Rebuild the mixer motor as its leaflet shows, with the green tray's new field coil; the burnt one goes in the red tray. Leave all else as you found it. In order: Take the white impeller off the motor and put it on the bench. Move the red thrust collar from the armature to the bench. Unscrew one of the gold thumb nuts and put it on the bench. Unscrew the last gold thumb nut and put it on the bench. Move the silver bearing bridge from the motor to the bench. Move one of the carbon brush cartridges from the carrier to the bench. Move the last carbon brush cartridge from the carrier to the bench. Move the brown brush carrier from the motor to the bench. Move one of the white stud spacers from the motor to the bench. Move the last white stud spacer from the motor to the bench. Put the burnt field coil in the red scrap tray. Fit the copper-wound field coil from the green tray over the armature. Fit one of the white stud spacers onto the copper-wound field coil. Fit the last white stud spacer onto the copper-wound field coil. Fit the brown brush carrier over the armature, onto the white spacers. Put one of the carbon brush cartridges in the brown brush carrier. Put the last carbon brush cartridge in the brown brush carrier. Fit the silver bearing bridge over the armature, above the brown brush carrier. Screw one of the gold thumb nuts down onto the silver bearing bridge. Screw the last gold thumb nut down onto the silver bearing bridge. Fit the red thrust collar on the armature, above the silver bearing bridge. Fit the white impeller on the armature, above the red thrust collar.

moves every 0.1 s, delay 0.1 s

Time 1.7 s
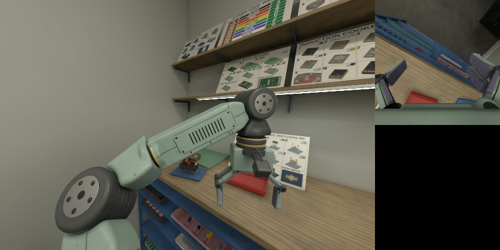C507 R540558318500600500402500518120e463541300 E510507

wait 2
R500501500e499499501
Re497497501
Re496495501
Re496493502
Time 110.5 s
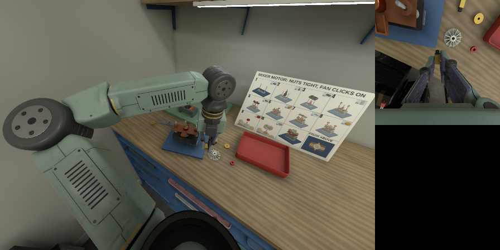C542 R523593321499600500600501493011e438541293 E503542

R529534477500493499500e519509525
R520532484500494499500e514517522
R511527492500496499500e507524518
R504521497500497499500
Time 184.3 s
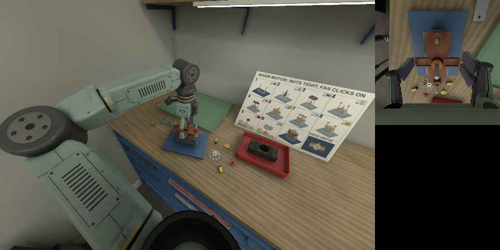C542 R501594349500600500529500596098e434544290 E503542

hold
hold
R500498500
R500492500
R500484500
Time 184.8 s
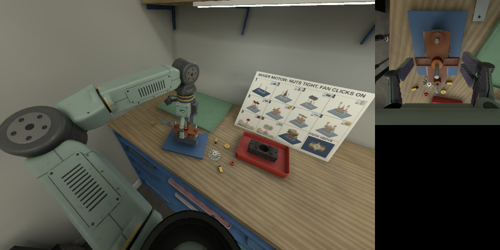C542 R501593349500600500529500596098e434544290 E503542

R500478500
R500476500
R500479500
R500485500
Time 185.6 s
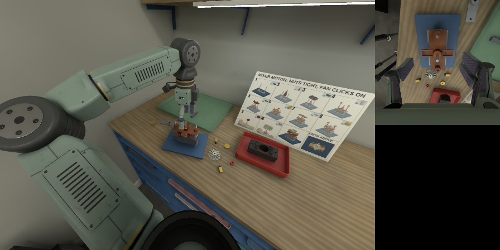C542 R501580349500600500529500596098e436538289 E503542

hold
hold
R508498501500514500460
R518495502500529500460
R532493503500540500460e516510528
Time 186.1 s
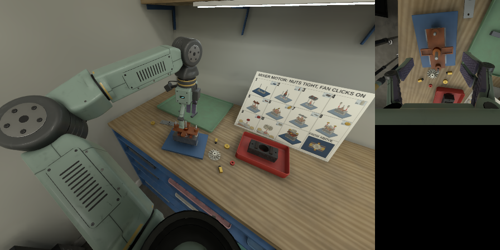C542 R503579349500600500542500591096e437538290 E503542

R542494503500546500460e523511535
R549500504500549500460e528513538
R550509504500550500460
R545521503500546500460
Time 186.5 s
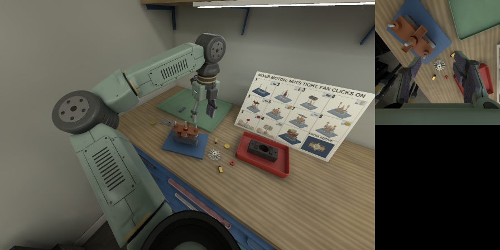C542 R521579351500600499590500543064e446543304 E503542

R539531503501540500464
R530540503501533499500e514513515
R520544502500526499500e507511509
R511540501500518499500
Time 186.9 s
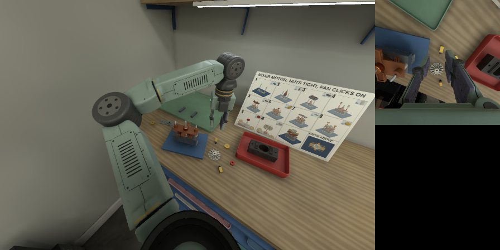C542 R537593352499600500599501489028e456550315 E503542

R506534500501511499500
R502527500501506500500
R500519500500504500500
R500511500
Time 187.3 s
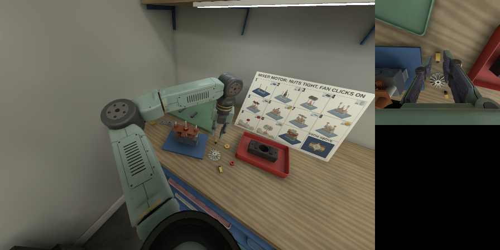C542 R539607352499600500596501473024e457556317 E503542

R500507500
R500503500
hold
hold
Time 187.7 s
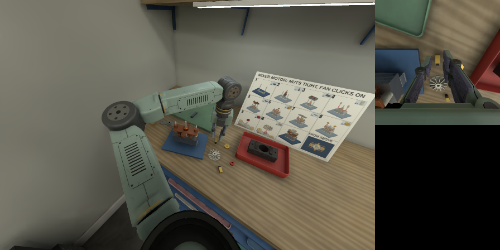C542 R539610352500600500596500472024e456558318 E503542

R500507500500501500500
R500513500
R500512500
R500508500
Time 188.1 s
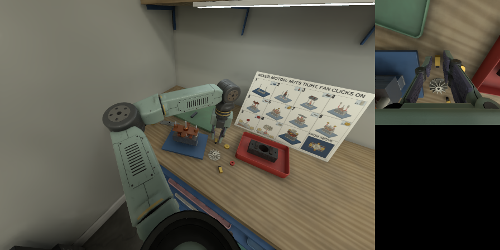C542 R539613352500600500596500471024e456559318 E503542

hold
hold
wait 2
R500500500500500500476
hold
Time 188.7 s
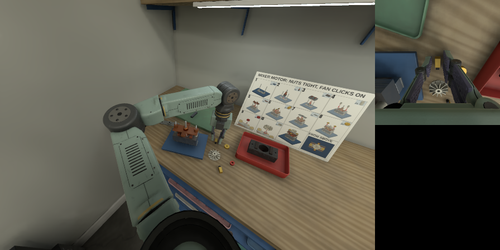C542 R539614352500600500596500471024e456560318 E503542

hold
hold
hold
hold
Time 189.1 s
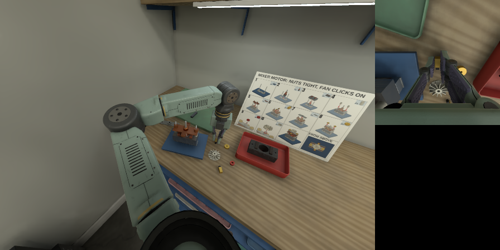C542 R539614352500600500596500471012e456560318 E503542

hold
hold
hold
R500498500
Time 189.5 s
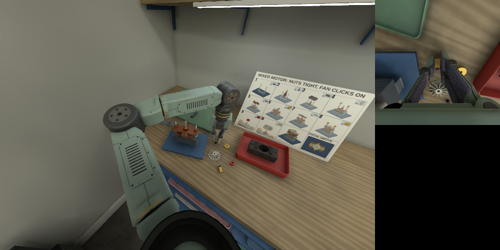C542 R539614352500600500596500471011e456560318 E503542

R500493500
R499481500
R496470500
R490460501
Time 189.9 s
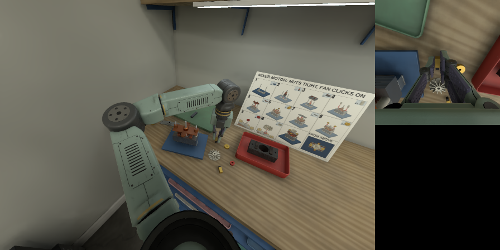C542 R539611352500600500596500471011e456558318 E503542

R483455503
R474458504
R465462505e484490484
R459472506
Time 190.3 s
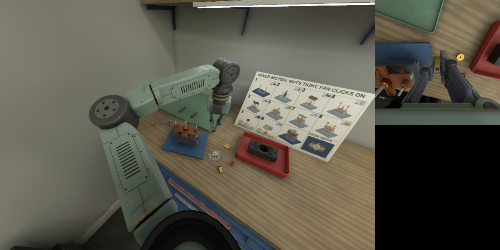C542 R532592353500600500596500471011e453550313 E503542

R455481507e478490477
R454490507e478485473
R458498507
R469506505
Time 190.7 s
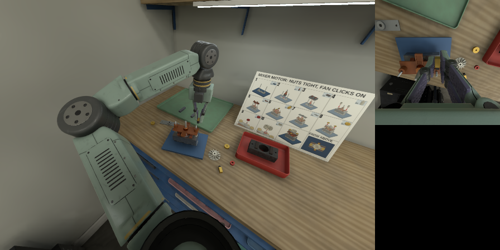C542 R513583356500600500596500471011e444546303 E503542

R480511504
R490511501
R497509500
R500506500
